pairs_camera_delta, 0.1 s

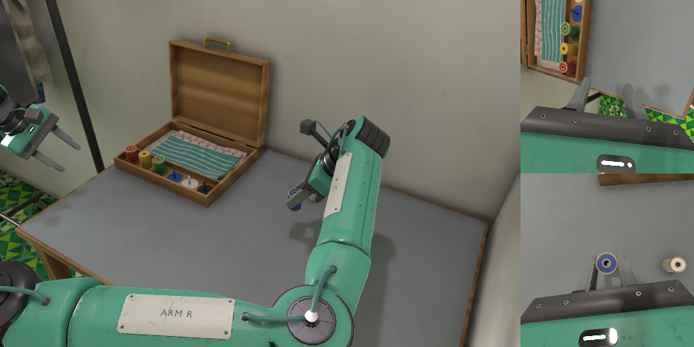R 75 49 869, -55 52 66, 36 -56 74, 30. L -446 -40 927, 44 52 73, -46 83 -31, 51. Base. Camera 676, 0 -79 -61

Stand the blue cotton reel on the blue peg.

R: position x=-30 y=-12 z=+13 rotation rx=+0.0 ry=+1.1 rz=+1.0 grip=-3 | L: position x=+0 y=+0 z=+0 | base forward=+0 left=+0 turn_left=+0.0
